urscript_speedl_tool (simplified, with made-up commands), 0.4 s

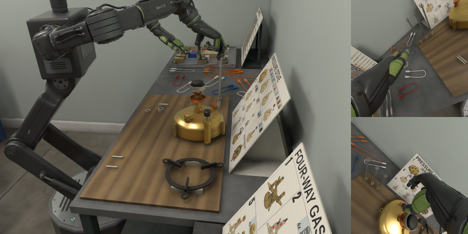R 109 328 1101, -1 100 0, 100 1 -2, 53, tips 15 13 124, 24 81 125, 6 81 125, -9 40 66, -21 39 60. L -64 416 1437, -4 100 1, -98 -5 19, 30, tips 55 -104 74, 27 -144 97, 5 -153 102, -18 -145 97, -40 -123 85. Base. Camera 601, -3 46 89, 100 5 0

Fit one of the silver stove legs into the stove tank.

right: speedl(in_tool([0.182, 0.091, 0.008, 0.00, 0.00, 0.00]), a=5)
right: rq_move(113)
right: set_thumb([0.000, 0.000, 0.000])
right: set_index([0.000, 0.000, 0.000])
right: set_middle([0.000, 0.000, 0.000])
right: set_ring([0.000, 0.000, 0.000])
right: set_little([0.000, 0.000, 0.000])
left: speedl(in_tool([-0.001, 0.001, 0.000, 0.00, 0.00, 0.00]), a=5)
left: rq_move(176)
left: set_thumb([0.000, 0.000, 0.000])
left: set_index([0.000, 0.000, 0.000])
left: set_middle([0.000, 0.000, 0.000])
left: set_ring([0.000, 0.000, 0.000])
left: set_little([0.000, 0.000, 0.000])
set_base([0.000, 0.000, 0.000])
